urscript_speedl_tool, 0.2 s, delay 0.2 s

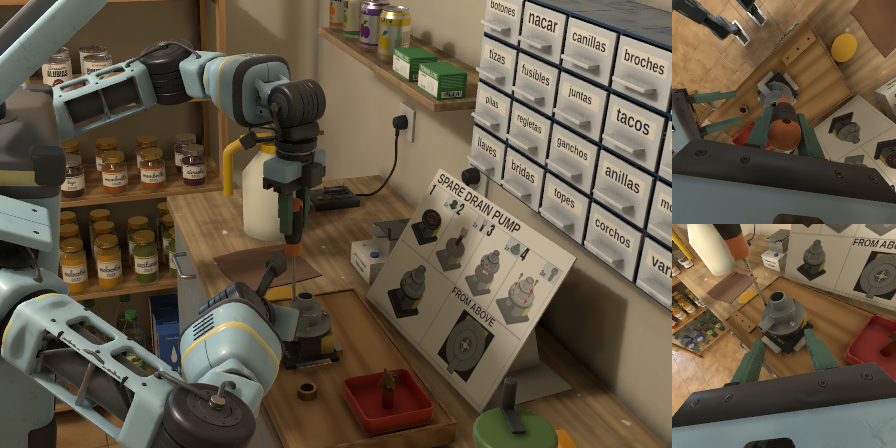R -60 726 1195, 30 53 79, 94 -1 -34, 56. L -51 609 1321, -1 100 0, 57 1 82, 32. Base. Camera 877, 1 42 91, 100 -3 0

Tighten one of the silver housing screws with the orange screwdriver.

speedl(in_tool([0.000, 0.000, 0.000, 0.00, 0.00, 0.00]), a=5) # right
rq_move(126) # right
speedl(in_tool([-0.002, -0.007, -0.002, 0.02, 0.00, -2.24]), a=5) # left
rq_move(255) # left
set_base([0.000, 0.000, 0.00])
